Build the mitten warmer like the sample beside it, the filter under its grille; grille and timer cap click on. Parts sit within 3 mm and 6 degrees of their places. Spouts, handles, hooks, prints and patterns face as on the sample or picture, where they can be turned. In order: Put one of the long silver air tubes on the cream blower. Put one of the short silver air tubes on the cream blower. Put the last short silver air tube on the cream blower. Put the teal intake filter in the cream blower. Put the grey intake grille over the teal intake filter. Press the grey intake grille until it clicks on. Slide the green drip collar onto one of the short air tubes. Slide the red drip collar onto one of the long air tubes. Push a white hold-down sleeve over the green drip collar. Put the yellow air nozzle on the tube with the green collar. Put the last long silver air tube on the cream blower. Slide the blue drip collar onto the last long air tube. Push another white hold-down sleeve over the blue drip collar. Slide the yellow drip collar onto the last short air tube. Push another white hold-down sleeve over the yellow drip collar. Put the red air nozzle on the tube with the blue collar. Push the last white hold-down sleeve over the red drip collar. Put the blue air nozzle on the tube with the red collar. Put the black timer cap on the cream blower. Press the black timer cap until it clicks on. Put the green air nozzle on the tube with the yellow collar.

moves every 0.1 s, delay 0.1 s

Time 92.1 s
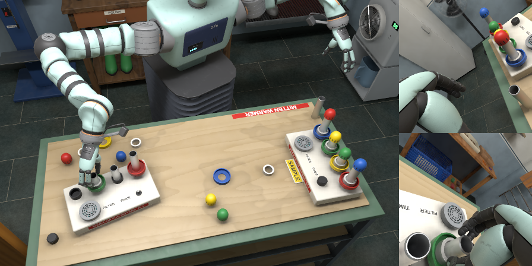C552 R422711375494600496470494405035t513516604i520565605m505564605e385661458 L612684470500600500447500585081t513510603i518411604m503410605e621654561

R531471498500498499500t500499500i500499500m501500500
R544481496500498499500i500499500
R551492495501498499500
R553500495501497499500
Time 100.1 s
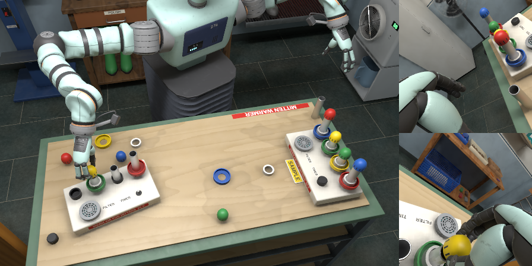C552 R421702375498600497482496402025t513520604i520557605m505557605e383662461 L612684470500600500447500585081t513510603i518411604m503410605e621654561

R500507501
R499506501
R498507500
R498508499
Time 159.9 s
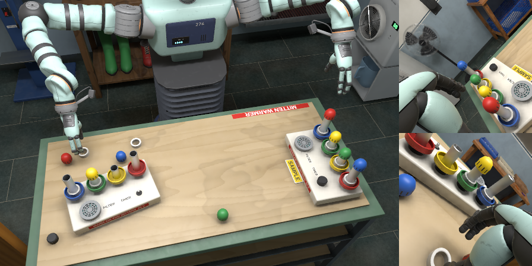C552 R401721411501600500514500401044t513511604i520568605m506568605e362657497 L600674437500600500480500598081t513510603i518411604m503410605e614649529

R500506502
hold
R500498501
hold
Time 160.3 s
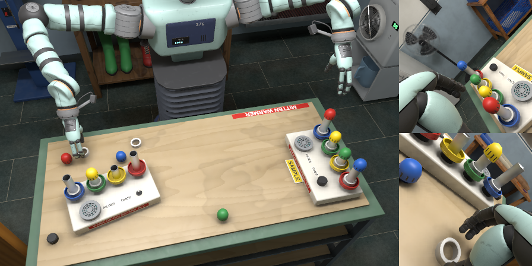C552 R401726412500600500513500401045t513511604i520568605m506568605e362658496 L600674437500600500480500598081t513510603i518411604m503410605e614649529

R501501501
R501506501499501500500
R500509500t500505500i500495500m500495500
R500509501
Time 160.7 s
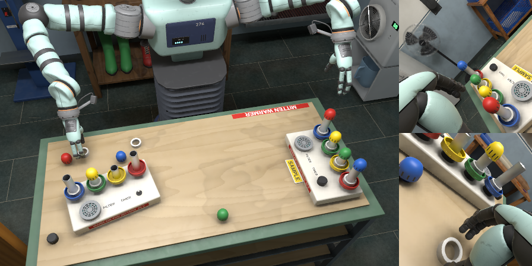C552 R401727412500600500512500401045t513511604i520568605m506568605e362658495 L600674437500600500480500598081t513510603i518411604m503410605e614649529

R500507501t500505500i500495500m500495500
R500503501t500504500i500495500m500495500
Rt500504500i500495500m500495500
Rt500504500i500495500m500495500
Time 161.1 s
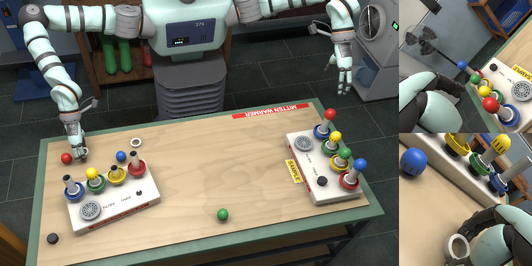C552 R401731412500600500512500401034t513516605i520562605m505562605e363658494 L600674437500600500480500598081t513510603i518411604m503410605e614649529

Rt500501500i499500500m500499500
Rt500507499i499498500m500498499
Rt501514497i499496499m500495498
R500494501t501517496i499493498m500492497
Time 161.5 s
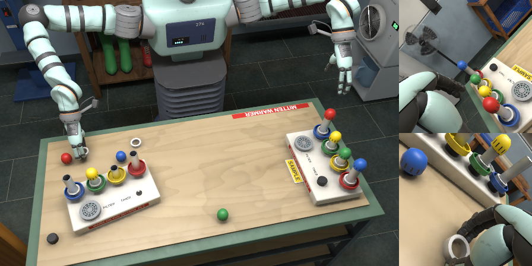C552 R401731412500600500512500401032t513516605i520560605m506560606e363658494 L600674437500600500480500598081t513510603i518411604m503410605e614649529

R501486500i499492498
R505476497t501516496i499491498m499490497
R511466491
R518461485
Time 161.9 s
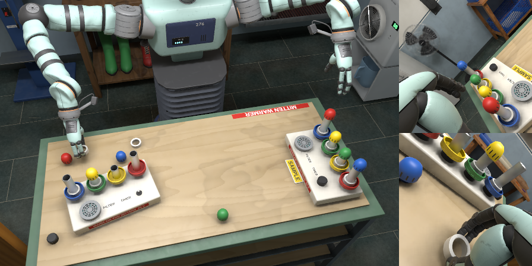C552 R402725411500600500512500401029t513518604i520559605m506560605e362657495 L600674437500600500480500598081t513510603i518411604m503410605e614649529

R526461479
R531465474e520483469
R533468472
R534470472
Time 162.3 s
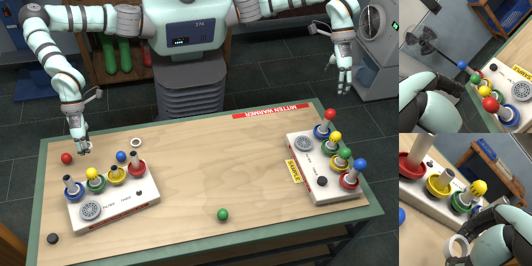C552 R412709401500600500512500401029t513518604i520559605m505559605e368652486 L600674437500600500480500598081t513510603i518411604m503410605e614649529

R536475471
R535481471
R532491473
R525501479
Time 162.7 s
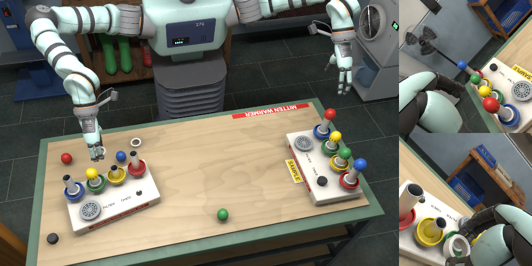C552 R428699388500600500512500401029t513518604i520559605m505559605e381646471 L600674437500600500480500598081t513510603i518411604m503410605e614649529

R514509488
R505511496
R501505500
hold
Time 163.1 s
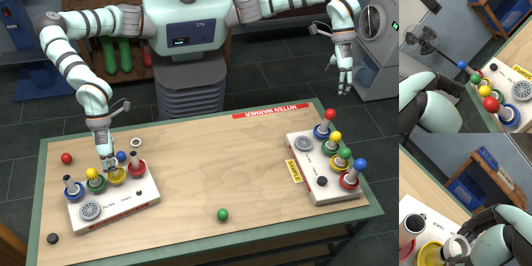C552 R436702381500600500512500401029t513518604i520559605m505559605e388646464 L600674437500600500480500598081t513510603i518411604m503410605e615649529

hold
hold
R500505502t500520495i499491498
R500510502501500500500t500522494i499490498m500490497
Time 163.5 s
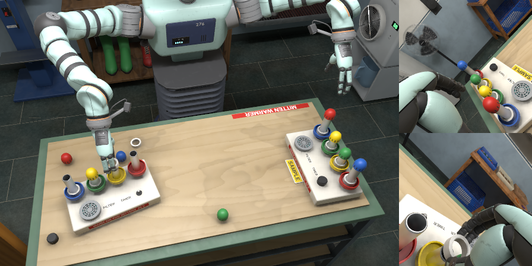C552 R436702381500600500512500401029t513518604i520559605m505559605e388647464 L600674437500600500480500598081t513510603i518411604m503410605e615649529

R500510502m500489497
R500509502t502522494
R499514501
R499521501e504506494
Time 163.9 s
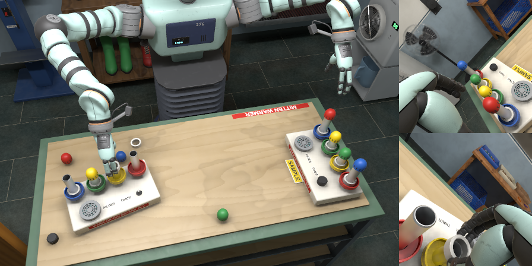C552 R436707382500600501512501401028t511518604i520559605m505560605e388648463 L600674437500600500480500598081t513510603i518411604m503410605e615649529

R499521501e504506494
R499516501t502517496i499492498m500491497e503504496
R499509501t501506499i500497499m500497499
Rt500499500i500501500m500501500
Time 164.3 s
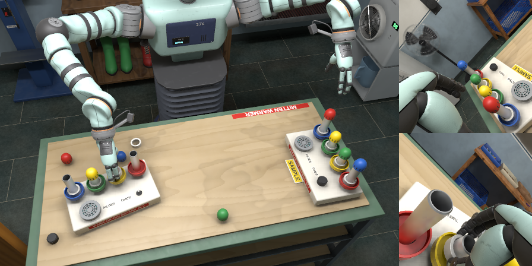C552 R436714382500600500512500401028t511518604i520559605m505560605e389650462 L600674437500600500480500598081t513510603i518411604m503410605e614649529

Rt500499500i500501500m500501500
Rt500499500i500502500m500502500
Rt500498500i500502500m500502500
Rt500497500i500503500m500503500
